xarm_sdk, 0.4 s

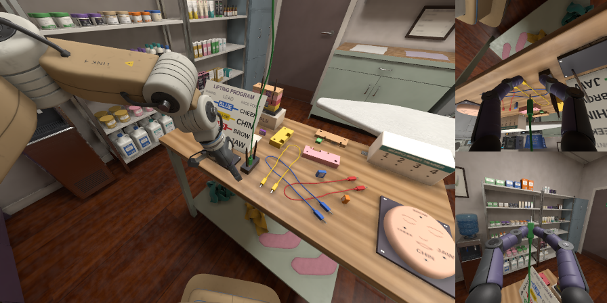R 461 2 655, 82 54 20, 55 -84 0, 6, tips 0 -13 146, 0 10 146. L 422 36 84, 21 -33 -92, 84 54 0, 27, tips 0 22 146, 0 -21 146. Base. Camera 113 12 459, 72 10 -69, 14 -99 0
right.set_servo_cartesian([460.9, 1.9, 655.4, -0.6, -78.3, -146.1])
right.set_gripper_position(42)
right.move_thumb(0.0, -12.6, 146.3)
right.move_index(0.0, 10.2, 146.1)
left.set_servo_cartesian([421.8, 36.2, 84.3, 180.0, 22.7, 122.3])
left.set_gripper_position(180)
left.move_thumb(0.0, 21.9, 146.3)
left.move_index(0.0, -21.4, 146.4)
base.move(0.0, 0.0, 0.0)

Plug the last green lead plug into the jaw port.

right.set_servo_cartesian([460.9, 1.2, 655.5, -0.6, -78.3, -146.2])
right.set_gripper_position(0)
right.move_thumb(0.0, 1.4, 140.6)
right.move_index(0.0, -9.7, 136.0)
left.set_servo_cartesian([442.6, -2.6, 116.3, 179.5, 22.9, 121.4])
left.set_gripper_position(181)
left.move_index(0.0, -21.8, 146.7)
base.move(0.0, 0.1, 0.0)
